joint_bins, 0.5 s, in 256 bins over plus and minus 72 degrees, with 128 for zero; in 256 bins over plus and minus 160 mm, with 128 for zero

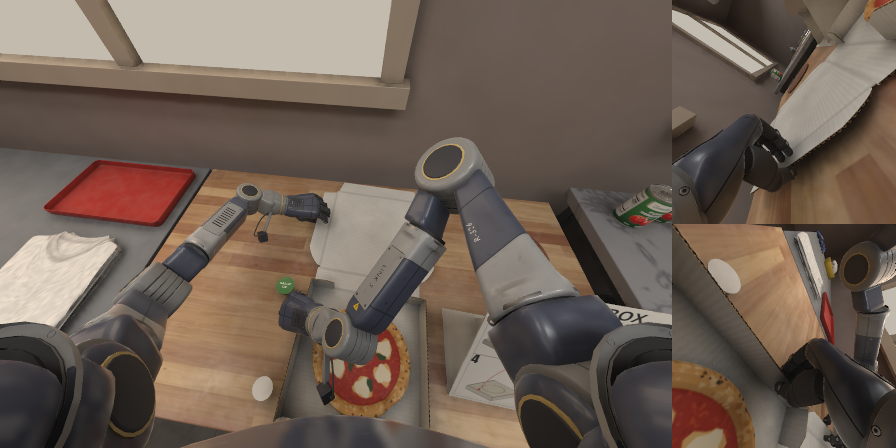R joints -8 83 -133 117 9 -64 74, 272 82 43, 42 -5 -90, 14 99 1, 0, tips 15 40 124, 19 53 124, 2 52 125, -13 52 121, -28 50 110. L joints 31 48 -68 50 114 -62 -111, 570 45 33, 27 -46 -84, 14 89 -44, 12, tips 16 -28 124, 21 -55 126, 4 -54 125, -12 -49 122, -28 -51 109. Torso joints 596. Base. Head 0 54. Camera 108 1 648, 59 0 -81, 0 -100 0

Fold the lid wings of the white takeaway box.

127 129 128 128 130 128 128 0 128 128 128 128 128 128 128 128 128 128 128 128 128 128 128 126 142 107 148 98 144 166 0 128 128 128 128 130 127 128 130 127 128 128 128 128 128 128 126 128 128 128 128 128
